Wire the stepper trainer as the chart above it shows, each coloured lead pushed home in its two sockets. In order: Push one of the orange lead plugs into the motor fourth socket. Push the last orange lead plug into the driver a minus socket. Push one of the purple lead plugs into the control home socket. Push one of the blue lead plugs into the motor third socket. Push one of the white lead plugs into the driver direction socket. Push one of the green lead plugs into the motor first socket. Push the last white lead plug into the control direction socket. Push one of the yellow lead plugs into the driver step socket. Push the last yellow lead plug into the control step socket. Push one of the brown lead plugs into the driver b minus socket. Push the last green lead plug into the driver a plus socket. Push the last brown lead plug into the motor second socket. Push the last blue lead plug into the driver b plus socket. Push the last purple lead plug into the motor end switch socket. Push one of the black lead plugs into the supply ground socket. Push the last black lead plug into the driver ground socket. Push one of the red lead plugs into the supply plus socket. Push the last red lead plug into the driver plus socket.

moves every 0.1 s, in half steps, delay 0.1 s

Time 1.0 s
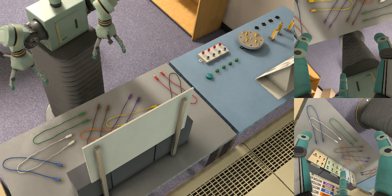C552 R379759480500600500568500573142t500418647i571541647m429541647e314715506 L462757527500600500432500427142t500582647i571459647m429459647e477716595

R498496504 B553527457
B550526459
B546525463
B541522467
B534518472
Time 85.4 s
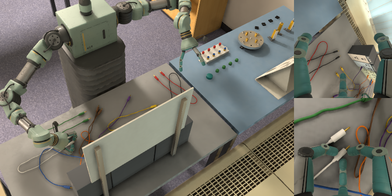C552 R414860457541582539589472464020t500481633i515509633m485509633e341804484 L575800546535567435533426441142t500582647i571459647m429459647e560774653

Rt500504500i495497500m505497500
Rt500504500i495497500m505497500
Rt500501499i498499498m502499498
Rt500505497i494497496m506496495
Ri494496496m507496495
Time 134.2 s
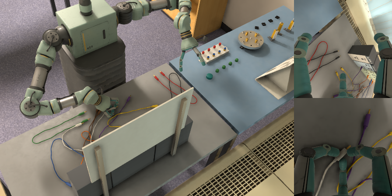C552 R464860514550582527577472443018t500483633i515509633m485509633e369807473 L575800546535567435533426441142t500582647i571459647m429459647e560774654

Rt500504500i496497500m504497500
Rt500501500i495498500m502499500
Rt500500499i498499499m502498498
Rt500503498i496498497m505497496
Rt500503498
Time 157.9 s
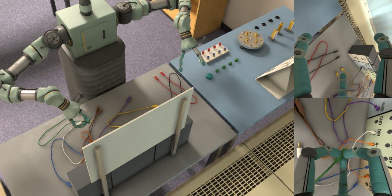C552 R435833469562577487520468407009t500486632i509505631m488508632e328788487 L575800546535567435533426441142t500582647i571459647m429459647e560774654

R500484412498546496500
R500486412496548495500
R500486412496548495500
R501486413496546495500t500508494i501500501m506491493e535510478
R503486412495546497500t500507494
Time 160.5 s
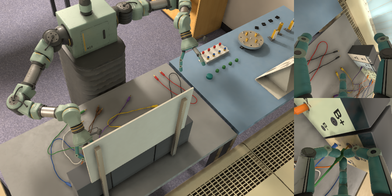C552 R446831418538572441447465423010t500485631i510505632m488507632e357799474 L575800546535567435533426441142t500582647i571459647m429459647e560774654

hold
hold
hold
R498500499493500495500t500509494i498498498m509490492
R501500498488500492500m509490491
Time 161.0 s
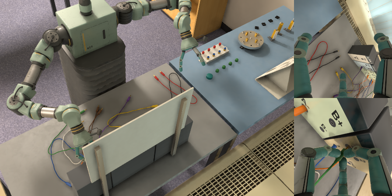C552 R447831417539571441446465423010t500485631i509505632m488507632e357799474 L575800546535567435533426441142t500582647i571459647m429459647e560774654

R502500497482500488500
R502496497477500484500
R502496494474500482500t500510493i498499499m510489490
R503496495474498482500i499500500m509489491
R505496493477498484500t500508494i502501501m508490492
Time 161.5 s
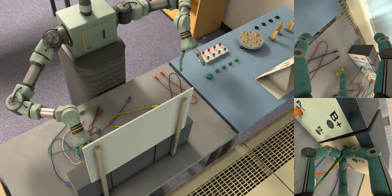C552 R448831416545556431442459429009t500486631i508503631m488507632e353805477 L575800546535567435533426441142t500582647i571459647m429459647e560774654

R505496493482498488500t500509494i500500501m510490491
R506496492488500492500t500510494i492496492m511490490
R507496490t500511493i490495490m513489489
R509494487i491496492m513488488
R509496487i493497496
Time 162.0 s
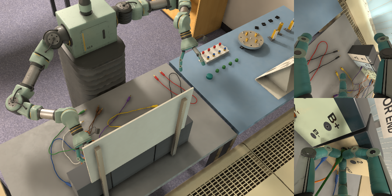C552 R448830415549546426440457433008t500486631i507503628m487506631e352808479 L575800546535567435533426441142t500582647i571459647m429459647e560774654

R507496490i495497498m514489488
Rm514490489
hold
hold
R501498498t500509494i497498499m511492492
R498498503t500503498i499499500m504497498
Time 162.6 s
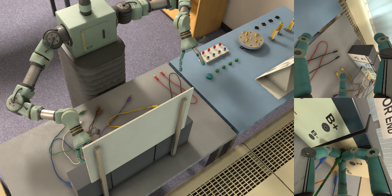C552 R449830414550546426440456433007t500485632i506503627m487505631e353808479 L575800546535567435533426441142t500582647i571459647m429459647e560774653

R497498505t500499500i501500500m499500500
R495498507t500498500i502501500m498501500
R496498509t500497500i503502500m497501500e497494498
R491494516t500499500i501501500m500499500
R478482531t500495500i505503501m496502500
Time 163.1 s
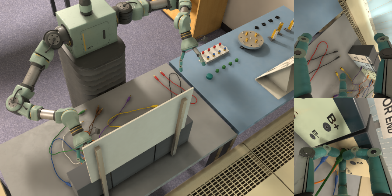C552 R448830415550545426440456433013t500483632i508504627m484507632e351808479 L575800546535567435533426441142t500582647i571459647m429459647e560774654

R464472548500496500500t500496500i508505503m496503500
R455470559503484502500t500497501i509505504m496504501
R454472560507470505500i506504504m499502501
R456482560509460508500i504503502
R461492560510454510500m501500500
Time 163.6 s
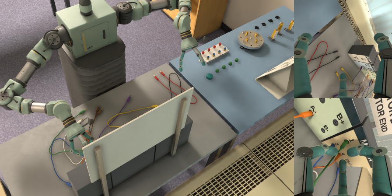C552 R441825426557548433449457426026t500479633i517509632m480511633e341801482 L575800546535567435533426441142t500582647i571459647m429459647e560774654

R466502564510454510500i501501501
R467506565509454508500i501500501
R469510566508454510500
R470512564506454512500
R473514564505456511500
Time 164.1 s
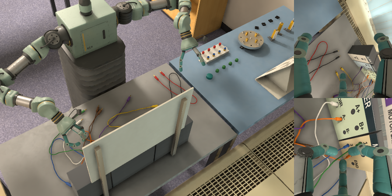C552 R433827442572558462485460410027t500479633i519510633m481511633e325786490 L575800546535567435533426441142t500582647i571459647m429459647e560774654

R475514565505456511500
R475516565504454512500
R475514565504454512500
R475516568502454511500
R475516568502454511500
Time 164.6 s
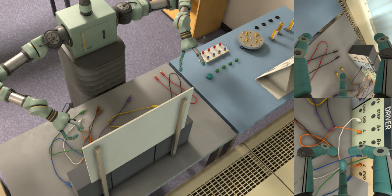C552 R428831456575565486516462409027t500479633i519510633m481511633e321782493 L575800546535567435533426441142t500582647i571459647m429459647e560774654

R475516568501454513500
R476514566501454513500
R476516566498454513500
R476516566498454513500
R475518568496454512500
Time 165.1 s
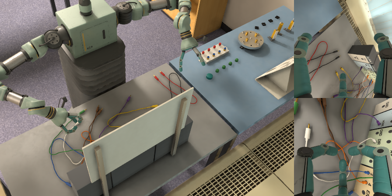C552 R422835471569572512550465421027t500479633i519510633m481511633e319780494 L575800546535567435533426441142t500582647i571459647m429459647e560774653

R476520566496454512500
R477526565496456512500
R481532560495456514500
R483542549494456513500
R488552535493456510500
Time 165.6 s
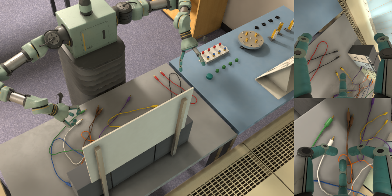C552 R417843487552579532579469447027t500479633i519510633m481511633e321783493 L575800546535567435533426441142t500582647i571459647m429459647e560774653

R494558520495468507500
R498554511497480505500
R498536503
hold
R499502502
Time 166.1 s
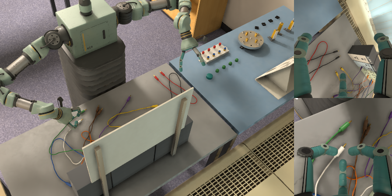C552 R416853489544582538587471461027t500479633i519510633m481511633e325788490 L575800546535567435533426441142t500582647i571459647m429459647e560774653

R499498502500500500500
hold
hold
R509508501500490500500e520508485
R519518501500482500500
R519528501498478499500
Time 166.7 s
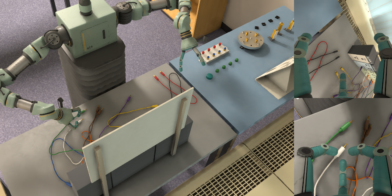C552 R417854489542582539589471464027t500479633i519510633m481511633e326789489 L575800546535567435533426441142t500582647i571459647m429459647e560774654

R514532500498480499500
R506530502499486502500
R502522501
R499512502
hold
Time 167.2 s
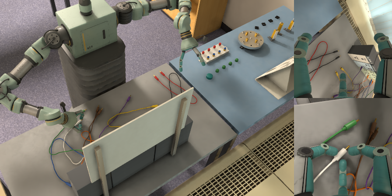C552 R419860489537582544592472474026t500479632i519510633m481511633e332794486 L575800546535567435533426441142t500582647i571459647m429459647e560774654

R499504502
Rt500499500
hold
Rt500504500i495498499m504497500
Ri495498500
Rt500504501i496498500m504497500
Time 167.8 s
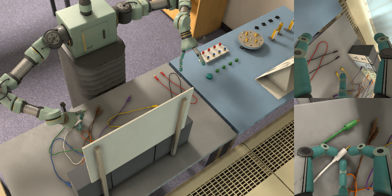C552 R419860489537582543592472474024t500480632i518510633m483511632e333794485 L575800546535567435533426441142t500582647i571459647m429459647e560774654

Rt500503501i496497500m504497500
Rt500503500i496497500m504497500
Rt500504500i496497500m504497500
Rt500500499i499499499m501499499
Rt500502498i496498497m503498497
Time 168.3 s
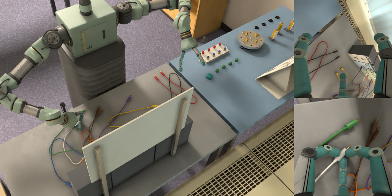C552 R419861489537582543592472474012t500485633i512507633m488507633e333794485 L575800546535567435533426441142t500582647i571459647m429459647e560774653

hold
hold
R499496502t500503498m504497497
R499492502m505496496
R499484502
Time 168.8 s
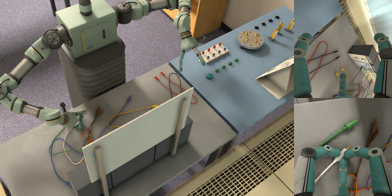C552 R419861489537582543592472474010t500485632i510505630m489508632e333794485 L575800546535567435533426441142t500582647i571459647m429459647e560774654

R499474502t500505498i498499500m506495496
R498474503
R498482503
Rm505493495
hold
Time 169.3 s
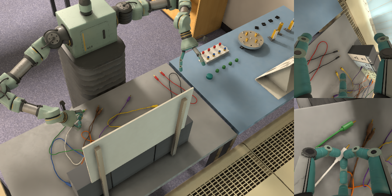C552 R419857489537582543592472474009t500486632i509505630m489508633e332793486 L575800546535567435533426441142t500582647i571459647m429459647e560774654

hold
R500476500501502498500t500505496m506492494
R503456499501508498500t500506495i498499499m506492493
R515440496504522501500m506491493
R529438493506532502500i498499500
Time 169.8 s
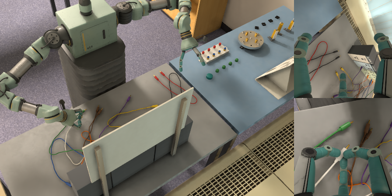C552 R419852489539582543591471471009t500485632i508505630m489508632e331790486 L575800546535567435533426441142t500582647i571459647m429459647e560774654

R543442491509540501500
R552448488509542501500
R560454488510544500500
R562460487510544500500
R566464489510544500500t500507495i499500500m506491492
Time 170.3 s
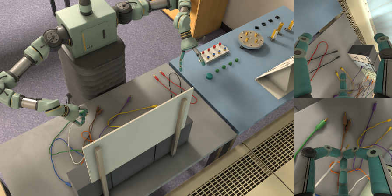C552 R429842486549580535580475446009t500485632i508504631m489507632e333789484 L575800546535567435533426441142t500582647i571459647m429459647e560774654

R567468488510544500500
R569472492511544498500
R571478493509544497500
R572482494509544497500i500500501m507490492
R574484495509544497500
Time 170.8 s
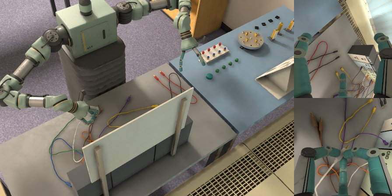C552 R447835483560577522554481418009t500485632i508505631m489507632e342791478 L575800546535567435533426441142t500582647i571459647m429459647e560774654

R574484495509544497500
R573486497508544496500
R573486497508544496500
R573488497509544494500
R573488497509544494500
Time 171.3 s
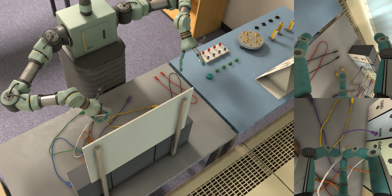C552 R462832482566575507527486405009t500485632i508505631m489507632e353794474 L575800546535567435533426441142t500582647i571459647m429459647e560774654

R574488495509544494500
R576488496507544493500t500508495i500500501
R576488496507544493500
R573488497507544493500
R574488495507546493500
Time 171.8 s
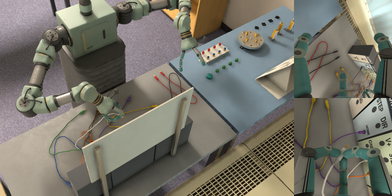C552 R479830480569572489493492401009t500485632i509505632m489508632e371798470 L575800546535567435533426441142t500582647i571459647m429459647e560774654

R573490492506546492500
R572492487506544492500t500508494
R568496479506544492500
R566500471504544491500e595562531
R557506459503540492500e586586547
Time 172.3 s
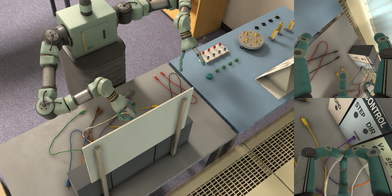C552 R496829477565569470460498408009t500485632i509505632m489508632e393802470 L576800546535567435533426441142t500582647i571459647m429459647e560774654

R547514452503534492500m508489491e571590552
R535512449502524494500t500509494i498499499m509489491e551564542
R525508457t500510493i497498498m510488489e536544532
R512502472500504500500e521524519
R504498488t500507495i500501500m507490493
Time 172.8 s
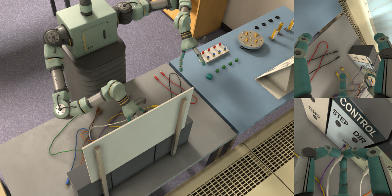C552 R508831466560567457440503420009t500485632i509505632m489508632e408818480 L576800546535567435533426441142t500582647i571459647m429459647e560774654

Rm506491493
Rm507490492
Rt500508495
hold
hold
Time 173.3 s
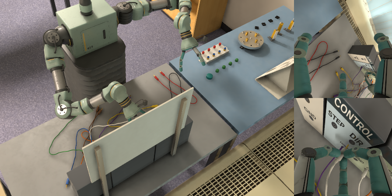C552 R508831465560568457440502420009t500486632i509505632m489508632e409818480 L576800546535567435533426441142t500582647i571459647m429459647e560774654

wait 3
R497496498
R497494493e505508506
R498494492e509514511
R498496492e510518514
R499496494
hold
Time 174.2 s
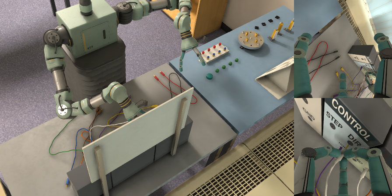C552 R508831463560568457440502420009t500486632i509505632m489508632e409820481 L576800546535567435533426441142t500582647i571459647m429459647e560774654

hold
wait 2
R498496499e505508506
R499496497e509514511
R501498496e511516515
Re511512512
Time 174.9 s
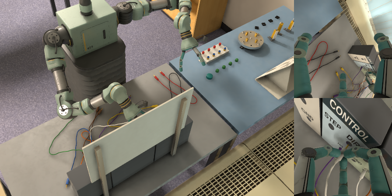C552 R509831462560568457440502420009t500486632i509505632m489508632e411823483 L576800546535567435533426441142t500582647i571459647m429459647e560774654

R501498496
R501496496498500499500
R501496496497502498500e509510508
R499496497e511514512
R498498499t500506497i496498497m506493495
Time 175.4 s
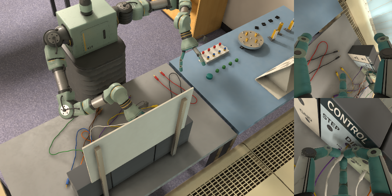C552 R509831461560567456440502420009t500486632i509505632m489508632e412825485 L576800546535567435533426441142t500582647i571459647m429459647e560774654

Rt500505497i499499498m504493496
hold
Rt500506496i499499499m506492494
Rt500505497m505494496
R498498499497502498500i498499499m506493495
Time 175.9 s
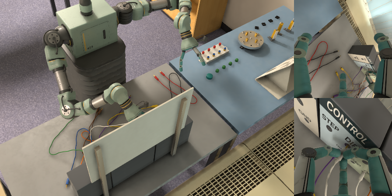C552 R510831461560567456439502420008t500485632i507504630m489508632e412825486 L576800546535567435533426441142t500582647i571459647m429459647e560774654

R501498498490506493500t500506496i499499499e509526526
R501498498485510490500t500507495i497499498m507491493e513544541
R502498497481510485500t500508495i496498497m509490492e512554550
R503498495478510482500t500509494i495497496m510489490e506552551
R502498494475510483500i497498498m509489491e504550551
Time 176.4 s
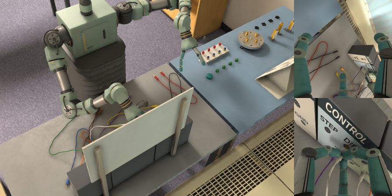C552 R510831461561560448436499423007t500486632i506503628m489508632e414832491 L575800546535567435533426441142t500582647i571459647m429459647e560774654

R502496494477510484500e503542546
R503496492480510486500t500510493i497498499m511488489
R505496489485506490500t500511492i495497497m513488487e505520525
R505496486492504494500t500512491i494497496m514487486e509512518
R506498485i495497497e511506512
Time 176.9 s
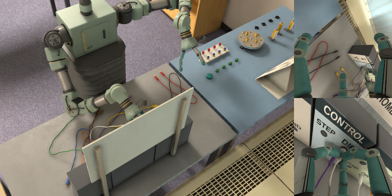C552 R511830459563544436431495428006t500485632i505502627m488507632e414841502 L575800547535567435533426441142t500582647i571459647m429459647e560774653

R506496485
R505496486
R505498486i496498499
hold
hold
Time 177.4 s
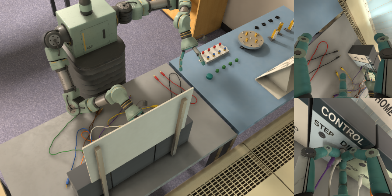C552 R512830458563543436430495428006t500485632i504502626m487507632e415842503 L575800547535567435533426441142t500582647i571459647m429459647e560774653

Ri498499501
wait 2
R504498491e496484481
Ri499499503m515487486e488468458
Re479452439
Re479442432
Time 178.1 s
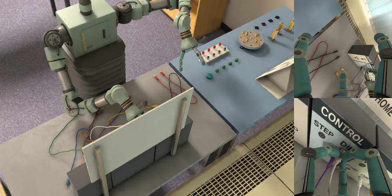C552 R512830458563543435430495428006t500485632i504502627m487507632e414840500 L575800546535567435533426441142t500582647i571459647m429459647e560774653

Re479436432
Re484432435
Re486434442
R502498489e492448458
Rt499513490m515487485
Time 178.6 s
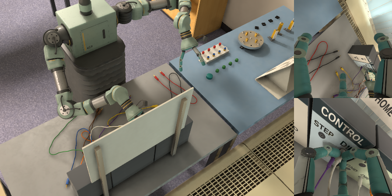C552 R512830458563543435430495428007t500485632i505503628m487507632e408825485 L575800546535567435533426441142t500582647i571459647m429459647e560774653

hold
hold
hold
hold
R502498489
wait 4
Rt499513491i499499501
hold
Rt499512491m516488486 Lt500499500i499500500m501500500
R500498493t500506496i499499500m508493494 L489504495504496508500t500491500i492505500m508505500
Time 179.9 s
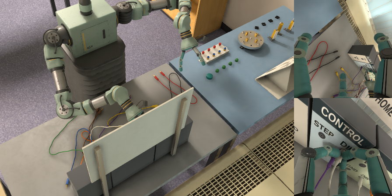C552 R512830458563543436430495428007t500485632i505503629m487507632e408824484 L575800547535567435533426441142t500582647i571459647m429459647e560774653

R497496501t500499500i499500500m500499500e503508507 L476514489506488519500t500488500i490506500m510506500
R496496502t500498500i501501500m499501500e504516512 L465522483510480528500t500489500i490506500m510506500
R494496505t500497500i503502500m497502500e504520515 L458526480513476531500t500492500i491505500m509505500
R492496509t500496500i504502500m497502500e503520514 L455524481514474532500t500494500i490505500m510505500
R490494510t500499500i501500500m499500500e503518514 L454526483516472530500t500495500i490505500m509505500
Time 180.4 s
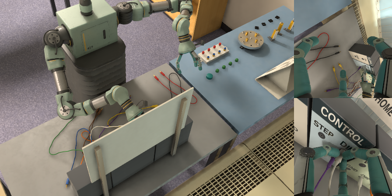C552 R512830459563543435430495429013t500482632i508504629m485509632e409827486 L569806543529578445555439442112t500566647i555468647m445468647e563774644

R482486522t500496500i509505502m497502500e503528524 L452528481517470529500t500495500i491506500m509506500
R471476538t500497501i509506503e506546541 L452528479517470524500t500493500i491506500m510506500
R451468556501496503500i509505503e501560554 L450530478518468522500t500492500i490506500m510506500
R433464565500488510500e499566565 L450532478520466521500t500492500i490506498m510506498
R412462546501482516500e489558558 L448532476520466516500t500492500i490506493m510506493
